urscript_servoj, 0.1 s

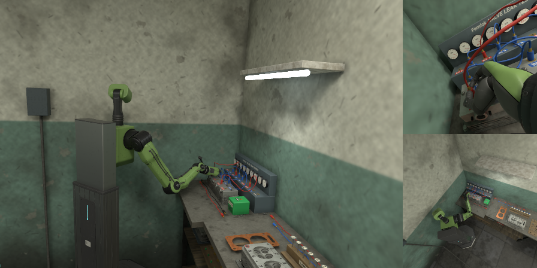R joints 20 22 87 -43 94, 688 -339 901, 80 35 -49, 40 -92 1, 2, tips 19 35 106, 19 57 108, 7 45 63, -10 43 56. Torso joints 666. Base. Camera -1031 -1221 1513, 85 50 -16, 51 -86 5
servoj([0.3487, 0.3885, 1.5234, -0.7546, 1.6374])
rq_move(251)
set_thumb([0.019, 0.035, 0.106])
set_index([0.019, 0.057, 0.108])
set_middle([0.007, 0.045, 0.063])
set_ring([-0.010, 0.043, 0.056])
set_torso([0.666])
set_base([0.000, 0.000, 0.0000])

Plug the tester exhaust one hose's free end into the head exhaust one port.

servoj([0.3481, 0.3877, 1.5261, -0.7801, 1.6475])
rq_move(255)
set_thumb([0.021, 0.057, 0.092])
set_index([0.024, 0.035, 0.090])
set_middle([0.007, 0.045, 0.062])
set_base([0.000, 0.000, 0.0004])
